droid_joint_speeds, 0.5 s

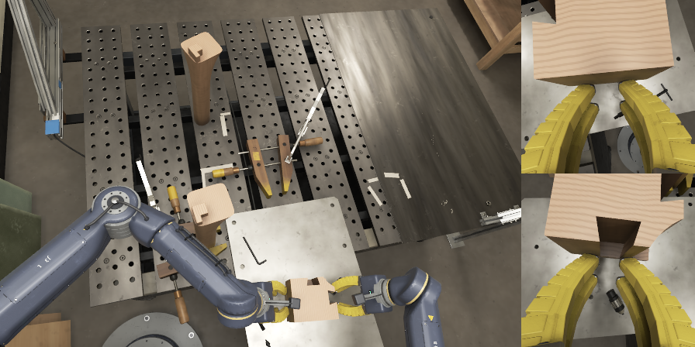R joints 89 68 -98 82 -90 109 -140, 514 -462 221, -25 51 -82, 90 44 0, 25. L joints 79 -9 -89 100 -149 84 24, 445 -320 219, 25 -51 -83, -90 -44 0, 29. Camera 343 -154 1198, 41 3 -91, 37 -92 14

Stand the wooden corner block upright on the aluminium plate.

[-0.37, -0.06, 0.03, -0.11, 0.12, -0.41, 0.03, 0.79, -0.30, 0.04, -0.18, -0.15, -0.14, -0.28, -0.05, 0.75]
